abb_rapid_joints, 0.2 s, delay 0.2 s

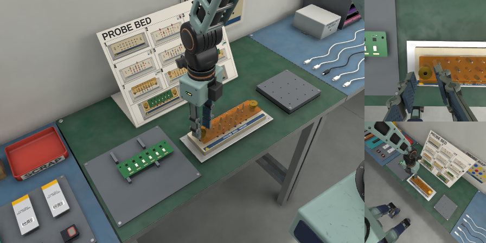R joints -24 39 -12 115 15 28 -18, 454 107 87, 0 0 -100, 34 -94 0, 35. Torso joints 426. Base. Camera -8 411 690, 61 -32 -72, -51 -86 -5
MoveAbsJ [-24.0,38.6,-11.5,115.1,15.0,27.7,-18.1], vmax, fine, tool0;
g_MoveTo 34.5;
Set_torso [426.2];
Set_base [0.0,0.0,0.0];

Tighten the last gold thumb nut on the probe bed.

MoveAbsJ [-12.6,38.2,1.9,114.8,-2.8,27.4,-55.9], vmax, fine, tool0;
Set_base [-0.1,0.0,0.0];
